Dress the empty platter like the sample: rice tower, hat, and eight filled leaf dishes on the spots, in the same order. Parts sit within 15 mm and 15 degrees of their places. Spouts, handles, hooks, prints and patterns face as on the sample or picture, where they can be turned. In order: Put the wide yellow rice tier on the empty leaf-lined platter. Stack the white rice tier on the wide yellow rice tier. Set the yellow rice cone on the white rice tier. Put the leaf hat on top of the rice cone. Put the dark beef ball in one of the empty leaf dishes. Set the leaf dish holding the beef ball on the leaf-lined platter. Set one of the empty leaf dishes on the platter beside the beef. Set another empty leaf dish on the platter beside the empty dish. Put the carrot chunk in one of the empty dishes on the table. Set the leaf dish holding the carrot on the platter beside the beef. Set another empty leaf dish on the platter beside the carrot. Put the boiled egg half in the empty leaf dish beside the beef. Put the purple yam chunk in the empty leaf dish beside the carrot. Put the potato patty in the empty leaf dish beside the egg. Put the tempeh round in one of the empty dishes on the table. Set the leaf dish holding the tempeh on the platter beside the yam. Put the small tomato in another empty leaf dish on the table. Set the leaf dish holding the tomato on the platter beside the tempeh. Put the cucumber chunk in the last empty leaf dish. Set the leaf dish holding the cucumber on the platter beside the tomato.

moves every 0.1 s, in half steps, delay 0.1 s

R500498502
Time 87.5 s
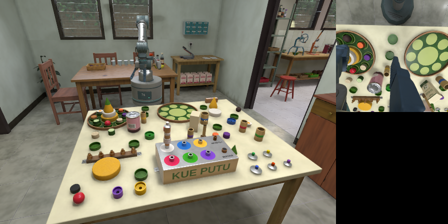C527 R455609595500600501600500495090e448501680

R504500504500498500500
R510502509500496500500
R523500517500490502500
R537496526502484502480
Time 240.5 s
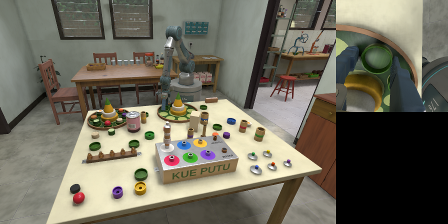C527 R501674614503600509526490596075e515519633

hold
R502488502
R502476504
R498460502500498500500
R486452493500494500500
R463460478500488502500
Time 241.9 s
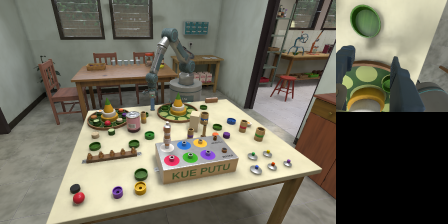C527 R470665594500599510492490599081e506524633

R432506458500478502500
R453508473498486502500
R473508484498492502500
R490504495
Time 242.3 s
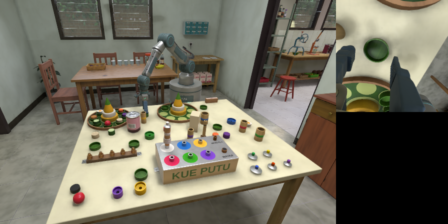C527 R455667585499599511477489597081e499533628

hold
hold
hold
hold
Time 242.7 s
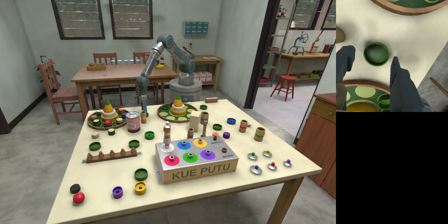C527 R453668584498599510475490596081e498534628

R502506500
R504516498
R504528498
R502532500
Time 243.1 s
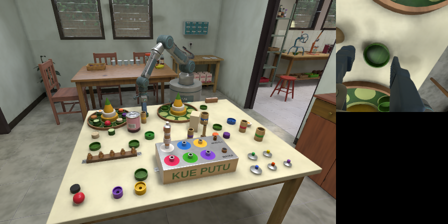C527 R454671584498599510475490596081e498536627

R502526498
R504516496
R504508496
hold
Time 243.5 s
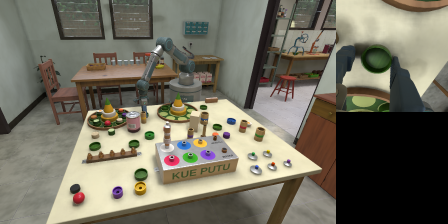C527 R454676583498599510475490596081e497539625

hold
R502496502498500502484
hold
hold
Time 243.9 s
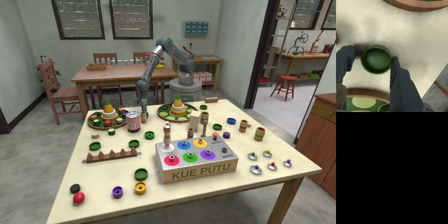C527 R454676583497600509476490596080e497539625

hold
hold
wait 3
R504486502
R510474503
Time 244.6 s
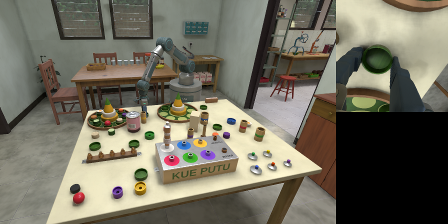C527 R454676583497600509475490596067e497539625

R528456506
R547446511
R575446514502498498500
R597456518
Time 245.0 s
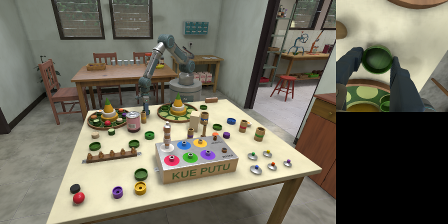C527 R459669584497600509476490597067e501533627

R609474520
R611488522
R601498520
R585504517
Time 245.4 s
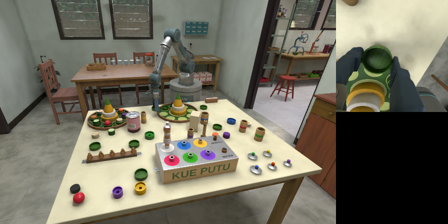C527 R482663588497599510475490596067e516521630

R559508511
R536510508
R516506505
R506500502500500498500
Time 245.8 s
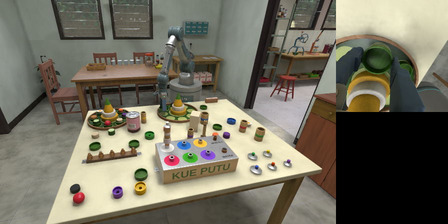C527 R492665590497599510475489596067e519520629

hold
hold
R504510502
R504522502498502500500
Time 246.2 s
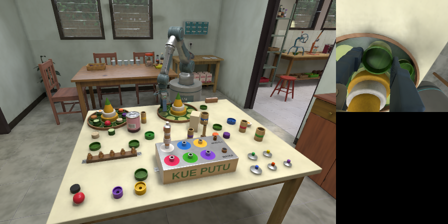C527 R493665590498599510475489596067e519520629

R504532502
R502532502
R502528502
R502520502500500502508
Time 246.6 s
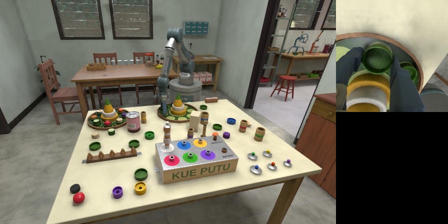C527 R493672590498600510475490596067e517525625

R502510502
hold
hold
hold
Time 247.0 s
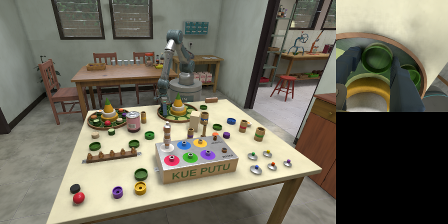C527 R493674590498599510475490596075e517526624

hold
R502486502
R504472504
R508448498498504500500
R519430487498510500500
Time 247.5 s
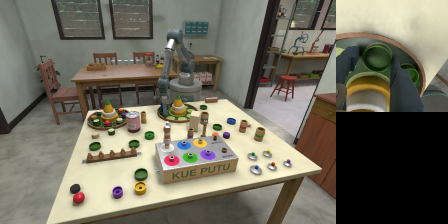C527 R493672590498599510476490596075e517524625

R536418468496518500500
R553418451494526500500
R564422440494532500500
R566426438494534500500
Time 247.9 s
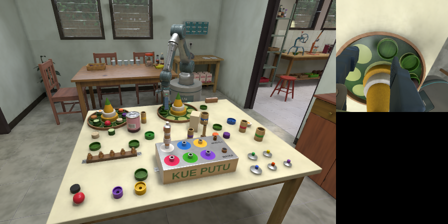C527 R500657584498600507487493599075e525516632

R568430436492536498500
R568430436492536498500
R570434434492536498500
R572436434492536498500
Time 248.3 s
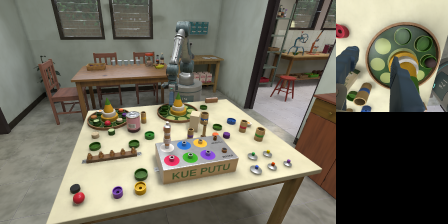C527 R513642570500600503513497599075e535511635

R572438434492538496500
R572436432492538496500
R572438432492538496500
R572442432492538494479
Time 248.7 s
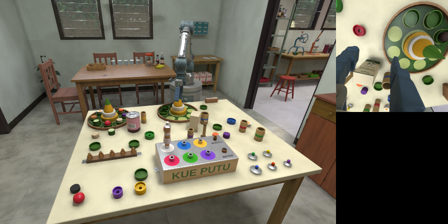C527 R528629556501600498540502592075e542510635

R572446432490538493500
R572446430490538493500
R572448432492538494500
R570452432492538492500
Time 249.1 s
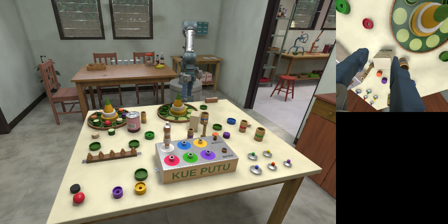C527 R543618541503600492563505577054e548511632

R570456432492536492500
R572460432492536492500
R572464432492538492500
R572470432492538492500
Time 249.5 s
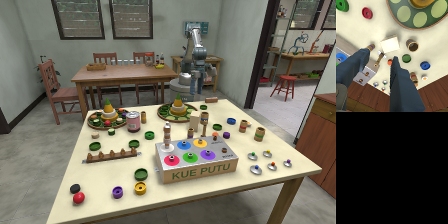C527 R558609526505599487582504557054e553515626

R570478432495538490500
R570490432495536490500
R570506432493536490500
R570524434493536490500
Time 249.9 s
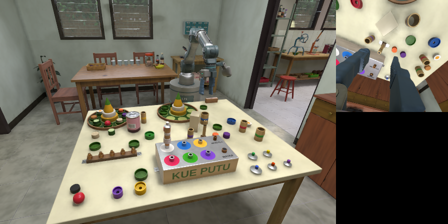C527 R574605510506598481596500529054e561526615

R562550439493534490500
R551576449494528492500
R538596464494520494500
R525606477496512494500
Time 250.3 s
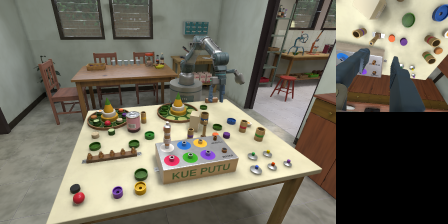C527 R586615499507597477600495509054e565536607

R513610489496508496500
R506612494
R504612498498502498500
R502610500
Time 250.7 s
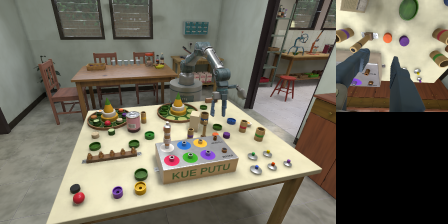C527 R590638495507597475600493502054e568546601

R500600502
R498584502498500500500
R498558502
R498536504
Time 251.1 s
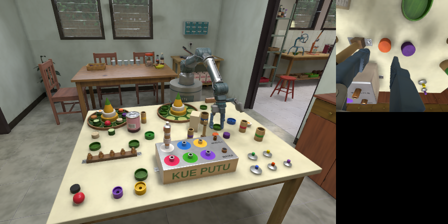C527 R591659494508596475600492501054e569556596

R498514504
hold
hold
hold
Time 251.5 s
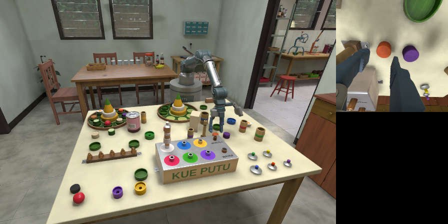C527 R590665495508596475600492501054e569558595

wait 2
R498496504
R496496504
hold
R498496502
hold
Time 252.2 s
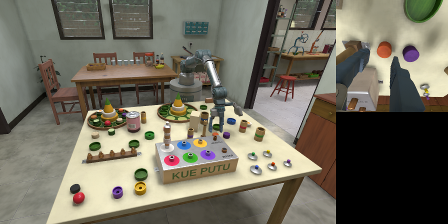C527 R590664495508596475600492501054e569558595

R500498502
R500506502
R500516502
R500528502
R498532502500500502500
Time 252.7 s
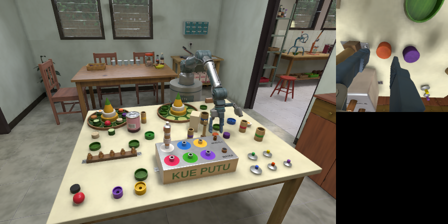C527 R590666495508596475600492501054e569559595

R494526502
R492516502
hold
R496500504
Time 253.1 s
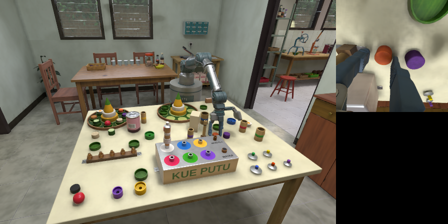C527 R590672494507597475600493501054e569563593

hold
R498498502500500500484
hold
hold
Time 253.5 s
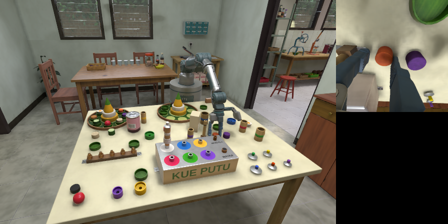C527 R589673494507597475600493501050e569563593

hold
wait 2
R500490504
R500480508500502498500
R505464518500506498500
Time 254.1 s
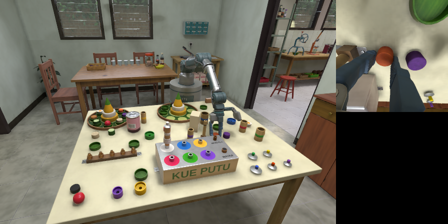C527 R589672494507597475600493501039e569563593

R508454535500508500500
R519452557500514500500
R526458576500518500500
R529470584500522500500
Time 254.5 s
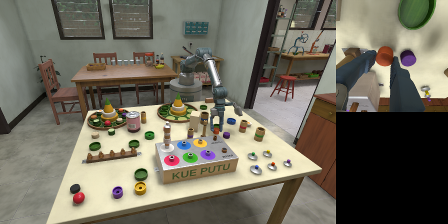C527 R592665501506596474600492495039e571552598

R531480586500522500500
R528492578502520500500
R522498563502516500500
R514504543502510500500
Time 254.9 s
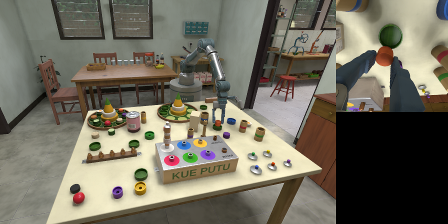C527 R598660517502596473598492480039e575539607

R505506524500506500500
R499504510
R500500506
hold
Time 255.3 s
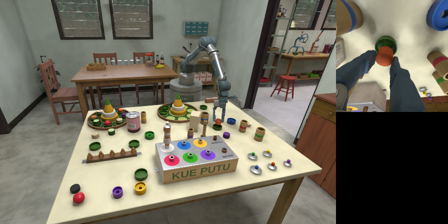C527 R600662523500596473596492475039e577536610

hold
R498506500
R498518500502498500500
R498528500
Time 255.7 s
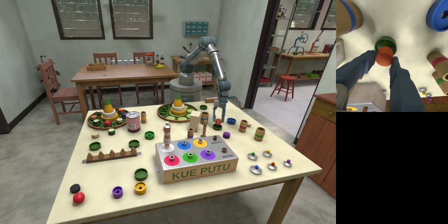C527 R600663523500596473596493475039e577538609

R498530502
R498524502
R498518502498500500505
hold
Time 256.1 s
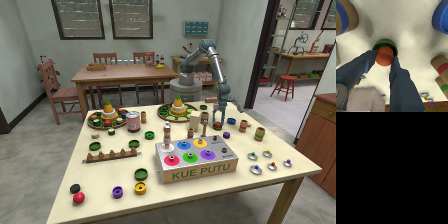C527 R600669523501597474597493475039e578541607

R498502504
hold
hold
hold
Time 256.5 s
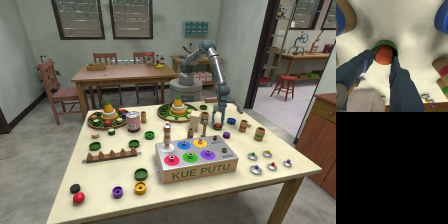C527 R600670523500596474597493475044e578541606

R500486502
R500472502500500498500
R502452502504502496500
R502440502510506493537
R504438500519510489500
